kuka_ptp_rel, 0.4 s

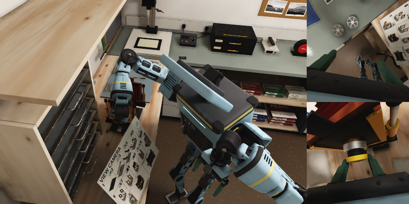R joints -39 139 49 116 96 -99 -156, 405 -337 182, -10 -57 -81, -65 66 -39, 51. L joints 143 68 -82 132 115 -105 67, 318 290 352, 26 0 -97, 0 -100 0, 110. Torso joints 479. Base. Camera 750 545 1175, -41 -61 -68, -84 53 3

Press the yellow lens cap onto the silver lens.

R: PTP_REL {A1 -0.58, A2 1.21, A3 0.36, A4 -1.40, A5 0.40, A6 0.15, A7 -0.24}
R: GRIP(40.7)
L: PTP_REL {A1 -0.10, A2 0.08, A3 -0.06, A4 -0.10, A5 -0.13, A6 0.02, A7 -0.20}
SET_base({forward 0.2, left 0.2, turn_left 0.04})
